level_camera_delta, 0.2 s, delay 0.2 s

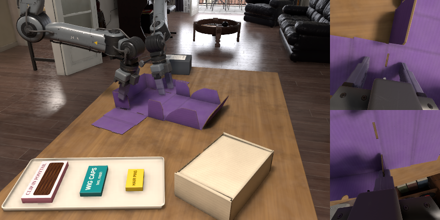R -171 488 1062, -26 95 14, -49 0 -87, 2. L 0 534 1235, 22 97 -13, -48 0 -88, 69. Base. Camera 552, 0 46 89, 100 1 0

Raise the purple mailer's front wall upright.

R508509495504501508498 L495497502487501476501 B500500500
